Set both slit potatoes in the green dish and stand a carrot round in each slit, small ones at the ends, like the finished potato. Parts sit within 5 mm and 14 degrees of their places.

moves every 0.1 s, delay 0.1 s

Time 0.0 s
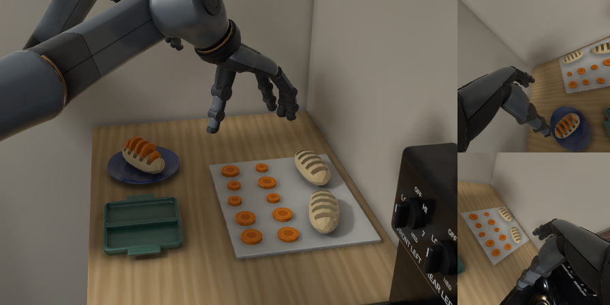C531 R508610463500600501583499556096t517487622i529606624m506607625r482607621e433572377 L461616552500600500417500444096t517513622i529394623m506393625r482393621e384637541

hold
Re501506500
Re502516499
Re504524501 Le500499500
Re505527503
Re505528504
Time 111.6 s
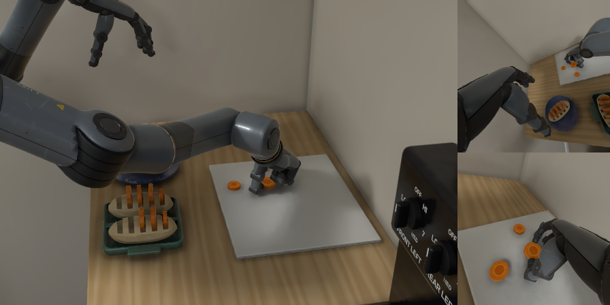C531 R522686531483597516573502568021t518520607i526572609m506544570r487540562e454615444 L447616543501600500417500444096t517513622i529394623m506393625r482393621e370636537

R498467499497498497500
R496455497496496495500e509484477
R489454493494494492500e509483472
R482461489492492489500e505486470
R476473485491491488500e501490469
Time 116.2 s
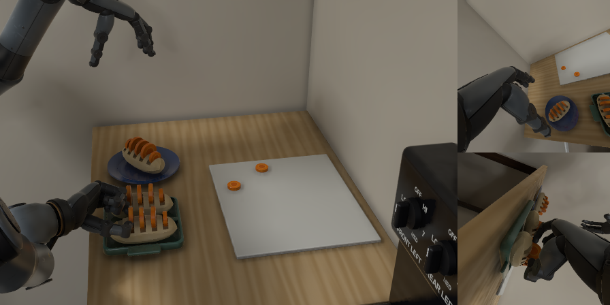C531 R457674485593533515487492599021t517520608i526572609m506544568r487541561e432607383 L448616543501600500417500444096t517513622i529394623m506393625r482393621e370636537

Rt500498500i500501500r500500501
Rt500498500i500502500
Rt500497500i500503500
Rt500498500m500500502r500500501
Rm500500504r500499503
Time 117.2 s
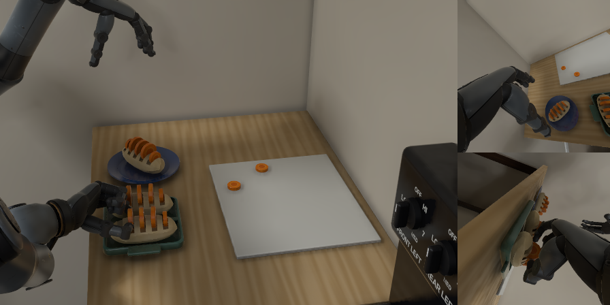C531 R457674485593533515487492599027t517516608i527576609m506543574r487540566e432607383 L448616543500600500417500444096t517513622i529394623m506393625r482393621e370636537

R497476502499502507500
R499473505498504511500t500503500i500497500m500500501
R507480510499506514500t500502500i500498499
R515489514499508515500t500504500i500497499m500500498r500500498e511498508
R519496516499509515500t500500499i500499500m500501500r500501500
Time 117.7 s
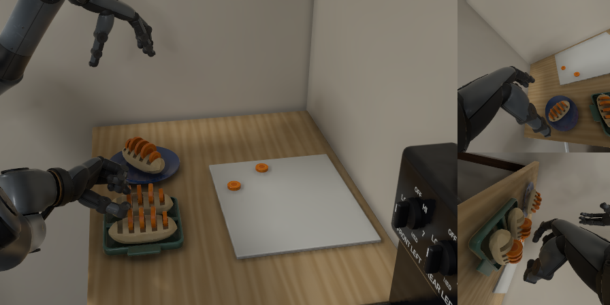C531 R458663487587548510494492599024t517518608i526574609m506543575r487540567e433600381 L447616543501600500417500444096t517513622i529394623m506393625r482393621e370636537

R520500516500509516500t500501500i500497500m500500499r500500499
R520501516501509516500i500499500m500500501r500500501
R519501516501509516500t500501500i500498500
R519502516501509516500i500501500
R520502517502508516500
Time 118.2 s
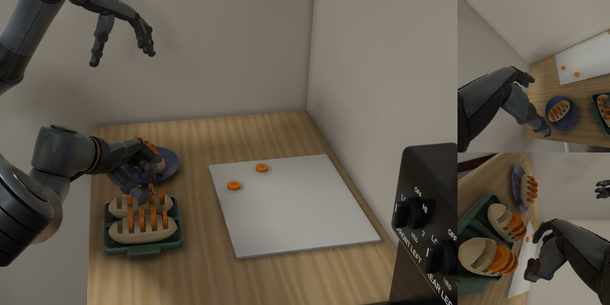C531 R468664495570571496513493599021t517520608i526571609m506544574r487540566e440603388 L448616543501600500417500444096t517513622i529394623m506393625r482393621e370636537

R521503517502508516500i500501500
R521503516502509515500
R520503516503509515500e513500518
R520503516504509516500e512499517
R520504516505508516500e511499516
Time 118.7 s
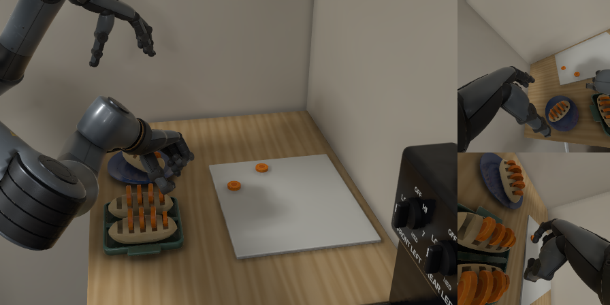C531 R477666503548587490529495596021t517520607i526572609m506544575r487540567e447605397 L448616543501600500417500444096t517513622i529394623m506393625r482393621e370636537

R521504516505508515500
R521505516505508515500
R521506516506509515500
R521507516506509515500
R520508517506508514500
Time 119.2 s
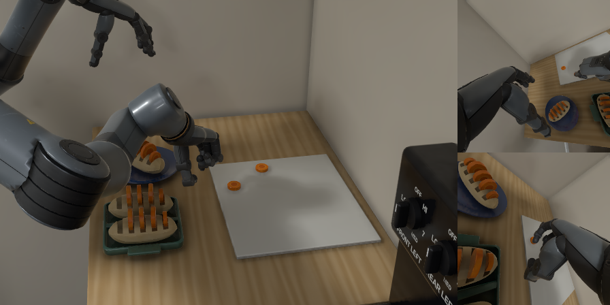C531 R487669512518598493544498590021t517520607i526572609m506544575r487540567e452606407 L448616543501600500417500444096t517513622i529394623m506393625r482393621e370636537

R521509518507508514500
R522512518508508514500
R523516517508508513500
R522518516508508512500
R517516514506506509500
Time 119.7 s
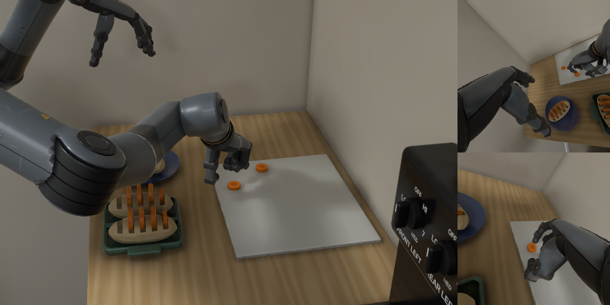C531 R499675523488599506559502581021t517520607i526572609m506544575r487540567e455609419 L448616543501600500417500444096t517513622i529394623m506393625r482393621e370636537

R512514510504504506500
R506507505
R501502501501501500500
hold
hold
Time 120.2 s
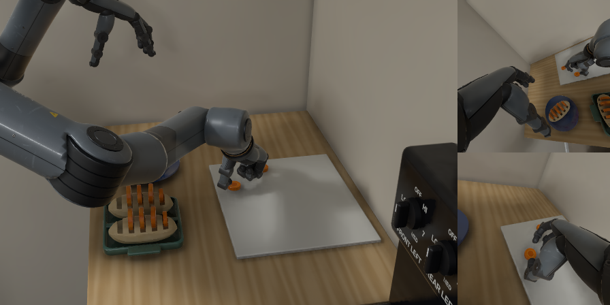C531 R505681528479597514564503577021t517520607i526572609m506544575r487540567e455612427 L448616543500600500417500444096t517513622i529394623m506393625r482393621e370636537

R500506500
R500513500
R500513500
R500509499t500502500i500497500
R500506499t500508500i499492500
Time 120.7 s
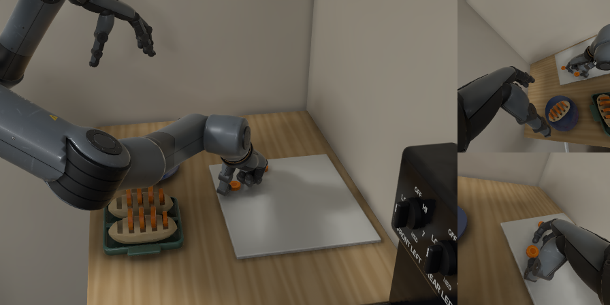C531 R505685528479597514564503577021t517520607i526572609m506544575r487540567e454614428 L448616543500600500417500444096t517513622i529394623m506393625r482393621e370636537

R500503500t500511500i499488500
Rt500510500i500493500
Rt500497500i500500499
Rt501498499i500499498m500500498r500500498
Ri500498498m500500497r500500497
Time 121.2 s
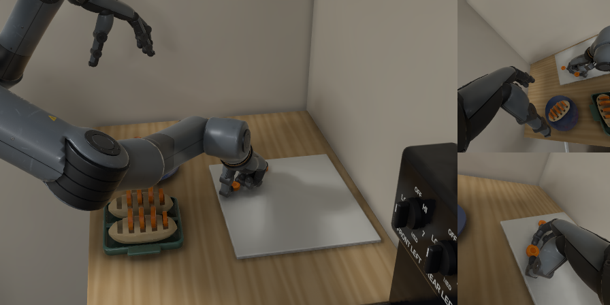C531 R505686528479597515564502577013t517526608i526566610m506544575r487540567e454614429 L447616543501600500417501444096t517513622i529394623m506393625r482393621e370636537

Rt501501500i500497499m500500497r500500497
Rt500502500m500500497r500500497
Rm500500497r500500497
R499494500i500497499m500500497
R499484500499499499500m500500497r500501498
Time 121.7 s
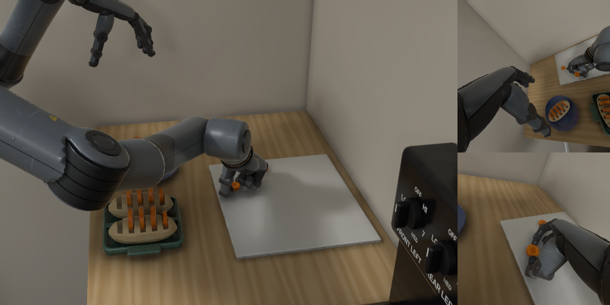C531 R505686528479597514564503577013t518525607i526566608m506544570r487540562e454614429 L447616543501600500417500444096t517513622i529394623m506393625r482393621e370636537

R499469500498498496500e506485489
R496458499497497494500i500497500
R490456496495495491500m500500501
R485462494493493489500r500500501
R480472493492492487500
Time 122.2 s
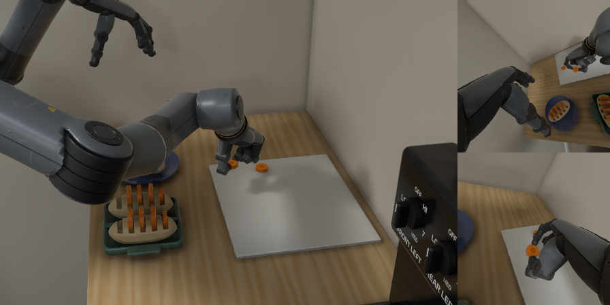C531 R503670527487599509560501580013t517525607i526565609m506544567r487541560e457607422 L448616543500600500417500444096t517513622i529394623m506393625r482393621e370636537

R477482492492492487500
R475489490493492486500
R474493489493492486500i500497498r500500499
R473495489493492486500m500500499
R473495490494492485500
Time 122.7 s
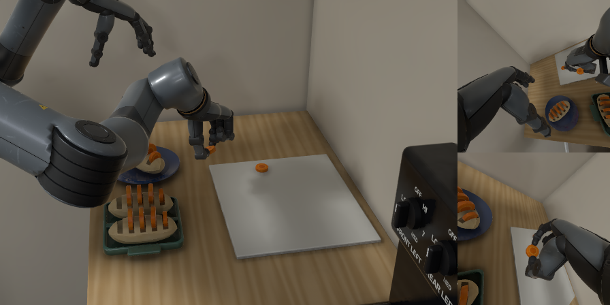C531 R491660521513599495548498588013t517525607i526565609m506544568r487541561e456603414 L448616543500600500417500444096t517513622i529394623m506393625r482393621e370636537

R473497490495492485500e496499488
R473498490495492485500
R474500489495492485500
R473500489496491485500
R473501489496491485500
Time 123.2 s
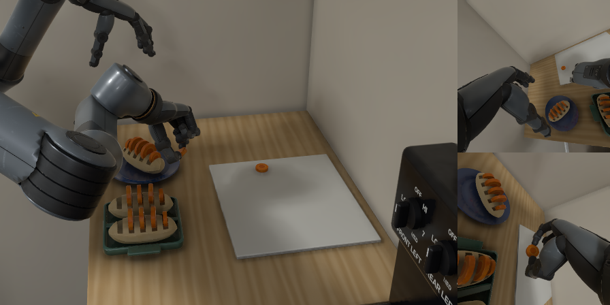C531 R478658515543590490533495594013t517525607i526565609m506544567r487541560e453604407 L448616543500600500417500444096t517513622i529394623m506393625r482393621e370636537

R473501489497492484500
R474502489497492484500
R474503490498492485500i500497499
R475504490498492485500e492506492
R476506490499491484500i500498500m500500501e491506493
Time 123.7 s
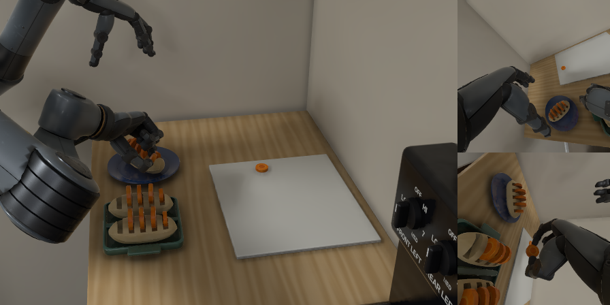C531 R464658509568573495516493598013t517525607i526565609m506544567r487541560e448608402 L448616543500600500417500444096t517513622i529394623m506393625r482393621e370636537

R477508490499491484500r500500501e491507492
R477511490500491484500e489509494
R479515491500492484500e490510495
R481518492501492485500e492509497
R486519495501493488500
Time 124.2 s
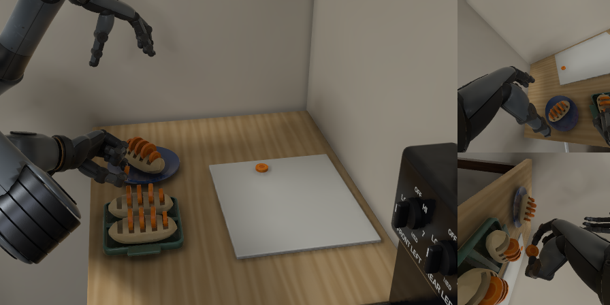C531 R452663504587549506497492600013t517525607i526566609m506544568r487541561e443612398 L448616543501600500417500444096t517513622i529394623m506393625r482393621e370636537

R491518497501494491500
R496513499
R499508500500499499500
hold
hold
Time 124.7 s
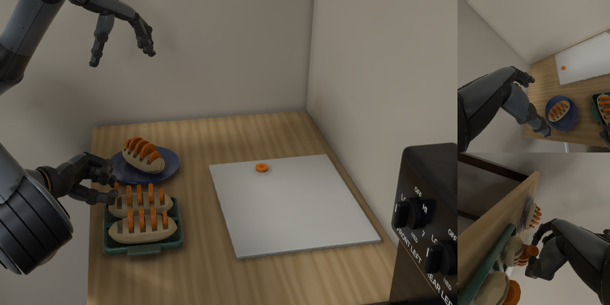C531 R448670503592536515488491599013t517525607i526566609m506544568r487541561e441616399 L448616543500600500417500444096t517513622i529394623m506393625r482393621e370636537

hold
R502501501
R503503502
R502504501
R501505500
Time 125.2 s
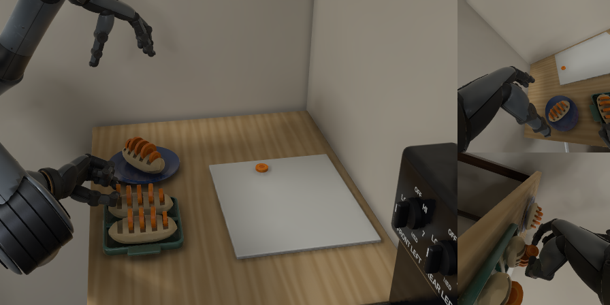C531 R449671503592537515488491599013t517525607i526566609m506544568r487541561e441616399 L448616543501600500417500444096t517513622i529394623m506393625r482393621e370636537

R500507500
R499507500
R499506500
R499505500
hold
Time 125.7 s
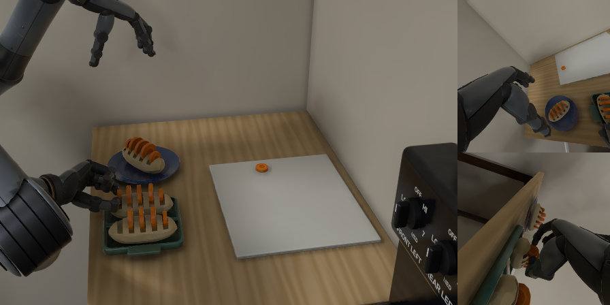C531 R449675503592537515488491599013t517525607i526566609m506544568r487541561e440618400 L448616543501600500417500444096t517513622i529394623m506393625r482393621e370636537

hold
R500500500
hold
hold
Rt500501500i500499500
Rt500499500i500501500
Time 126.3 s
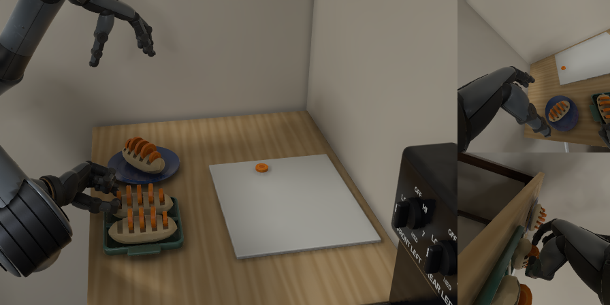C531 R449675503592537515488491599013t517525607i526566609m506544568r487541561e440618400 L448616543501600500417500444096t517513622i529394623m506393625r482393621e370636537

R500500500t500498500i500501500
Rt500497500i500502500
Rt500497500i500503500
Rt500499500i500503500m500500502r500500501
Ri500502499m500500504r500499503
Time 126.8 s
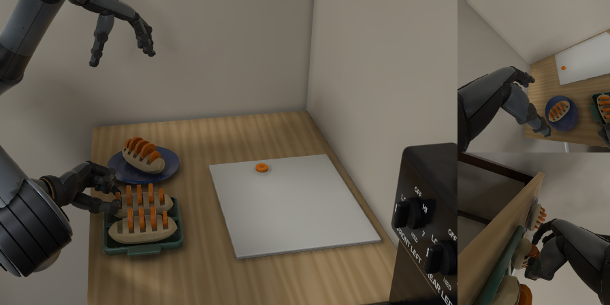C531 R449675503592537515488491599018t517522607i526568610m506544568r487541561e440618400 L448616543501600500417500444096t517513622i529394623m506393625r482393621e370636537

Rm500500505r500499504
Rm500500504r500499504
R500499500
R498492500500500501500
R498483500499501503500m500500501r500500501
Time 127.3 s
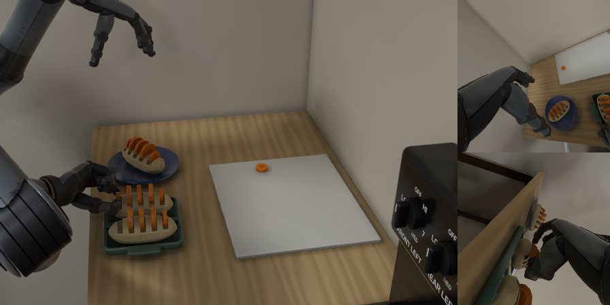C531 R449675503592537515488491599018t517522607i526570609m506544574r487540566e440618400 L448616543501600500417500444096t517513622i529394623m506393625r482393621e370636537

R501475503499503508500
R506472507499506512500t500498500i500502500e508489500
R516476511499509514500
R524484515499511515500
R527490516500511516500
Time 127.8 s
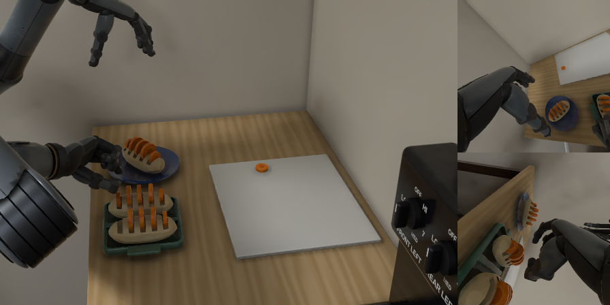C531 R450665505587549508495492600020t517521607i526571609m506544575r487540567e443613399 L448616543501600500417500444096t517513622i529394623m506393625r482393621e370636537

R528494516501511515500
R529496516501512515500
R528497516502512515500e511499518
R529498516503512515500e511497517
R529499516503511515500
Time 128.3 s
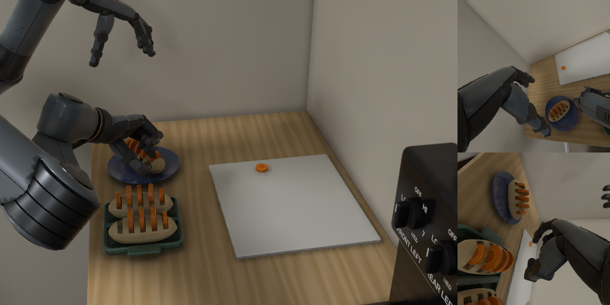C531 R466661514566574491521493597021t517520607i526572609m506544575r487540567e448613408 L448616543501600500417500444096t517513622i529394623m506393625r482393621e370636537

R529499515504511515500
R529499515505511514500
R529500515505512514500
R529500516506511514500
R529501516507511514500
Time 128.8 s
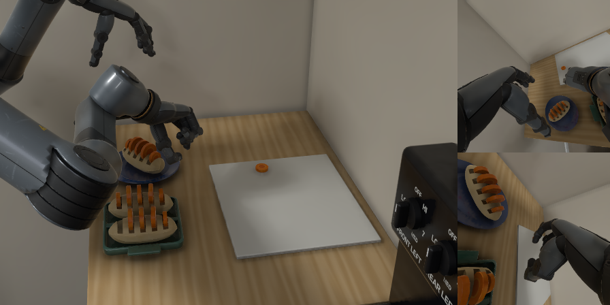C531 R480661522543589485541495591021t517520607i526572609m506544575r487540567e452613417 L448616543501600500417500444096t517513622i529394623m506393625r482393621e370636537

R529502515507511514500e506498518
R529503516507511513500
R530505516508511512500
R530508516509511512500
R531510516510511512500
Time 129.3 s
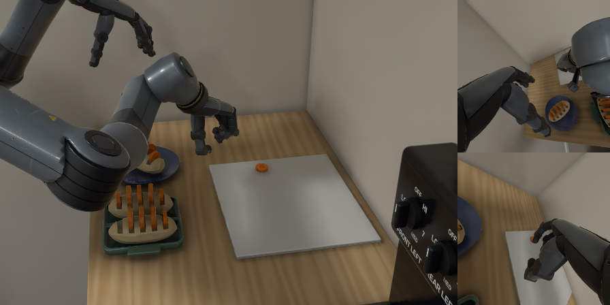C531 R495663531515598491560498580021t517520607i526572609m506544575r487540567e454613428 L448616543501600500417500444096t517513622i529394623m506393625r482393621e370636537

R531514516510511512500
R532518517510511511500
R532524517511511510500
R531529516510510509500
R524528512508507506500
